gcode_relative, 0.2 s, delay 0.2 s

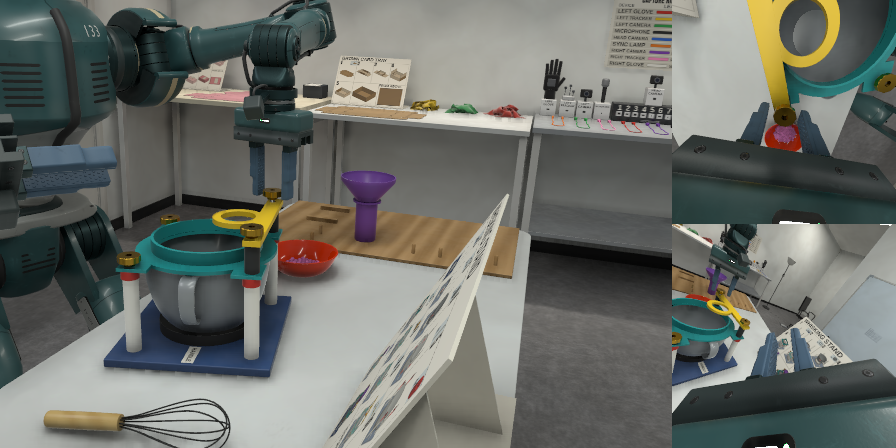R 569 -218 307, 24 97 -1, 69 -16 71, 20. L 450 144 203, 0 1 -100, -98 -20 0, 40. Base. Camera 1096 -540 439, -58 76 -29, 79 62 4

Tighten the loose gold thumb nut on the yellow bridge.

T2 G91 G1 X0.0 Y0.0 Z0.0 A0.0 B0.0 C-25.2 S0.3
